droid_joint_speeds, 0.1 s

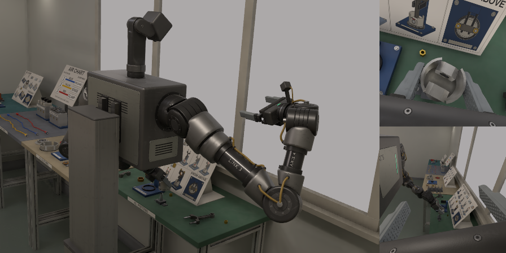R joints 17 56 43 130 -69 56 -108, 323 -314 619, 10 99 -7, 94 -7 33, 110. L joints -8 41 -37 119 12 -54 -137, 431 284 104, 69 -5 -72, -3 -100 5, 58. Torso joints 933. Base. Camera -778 -1217 920, 64 72 -26, 75 -65 6

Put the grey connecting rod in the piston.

[-0.01, -0.01, 0.00, 0.01, -0.01, 0.00, -0.02, 0.00, -0.34, 0.30, 0.28, -0.16, -0.03, 0.20, 0.40, 0.57, 0.006, 0.000, 0.000, 0.00]
